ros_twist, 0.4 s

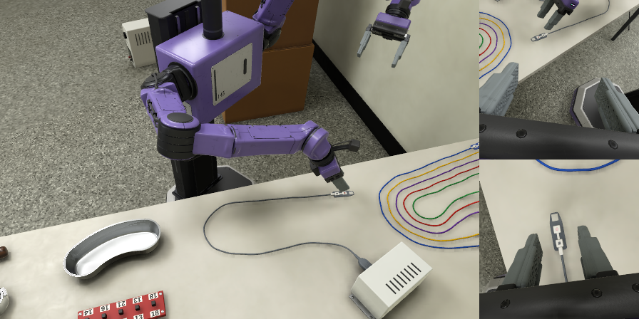R 587 -52 877, 40 39 -83, 70 -71 1, 45. L 494 241 1111, 10 -75 -65, -99 -15 3, 94. Base. Camera 782 -755 1672, -44 53 -73, 77 64 0

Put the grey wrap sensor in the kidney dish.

right_twist: {linear: {x: -0.001, y: 0.001, z: -0.001}, angular: {x: 0.01, y: 0.01, z: 0.01}}
right_gripper: {position: 0.045}
left_twist: {linear: {x: 0.000, y: 0.000, z: 0.000}, angular: {x: 0.00, y: 0.00, z: 0.00}}
left_gripper: {position: 0.094}
cmd_vel: {linear: {x: 0.000, y: 0.000}, angular: {z: 0.000}}
